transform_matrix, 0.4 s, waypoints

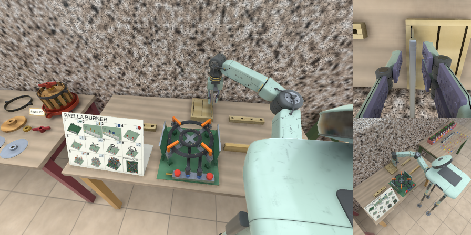R 763 212 158, 0 -4 -100, -2 100 -4, 28. Base. Camera -10 300 785, 68 13 -72, 15 -99 -3
matrix: -1.000 -0.018 -0.004 0.763 -0.017 0.999 -0.037 0.212 0.004 -0.037 -0.999 0.158; gripper: 0.028
base: 0.000 0.000 0.000

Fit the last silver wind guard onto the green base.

matrix: -1.000 -0.017 0.002 0.765 -0.017 0.999 -0.036 0.212 -0.001 -0.036 -0.999 0.146; gripper: 0.000
